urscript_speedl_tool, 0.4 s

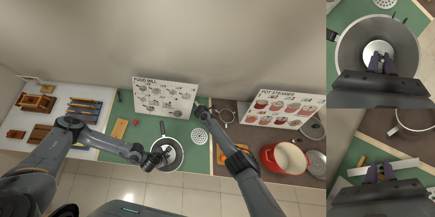R 314 912 330, 40 86 32, 52 8 -85, 22. L 21 830 20, 42 89 18, 41 0 -91, 17. Base. Camera 942, 0 93 36, 100 0 0

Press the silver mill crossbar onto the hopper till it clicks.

speedl(in_tool([0.005, -0.001, -0.007, 0.00, 0.00, 0.00]), a=5) # right
rq_move(255) # right
speedl(in_tool([0.001, 0.001, -0.008, 0.00, 0.00, 0.00]), a=5) # left
rq_move(163) # left
set_base([0.000, 0.000, 0.000])
